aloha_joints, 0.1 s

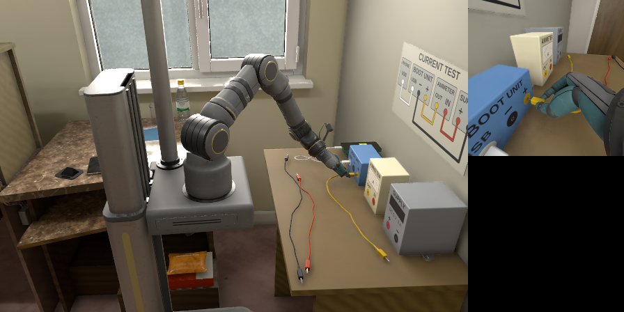R joints -46 54 -6 95 113 -59 22, 520 158 36, 73 -5 -69, -5 -100 2, 0, tips 15 31 103, 14 49 105, 6 38 52. Torso joints 573. Base. Camera 78 -905 693, 5 88 -47, 100 -7 -3
[-0.795, 0.942, -0.113, 1.657, 1.968, -1.028, 0.387, 0.00, 0.015, 0.031, 0.103, 0.014, 0.049, 0.105, 0.006, 0.038, 0.052, 0.573, 0.000, 0.000, 0.000]

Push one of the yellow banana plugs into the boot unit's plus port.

[-0.778, 0.958, -0.112, 1.618, 1.972, -1.028, 0.358, 0.00, 0.015, 0.050, 0.095, 0.018, 0.027, 0.094, 0.006, 0.038, 0.052, 0.573, 0.000, 0.000, 0.000]
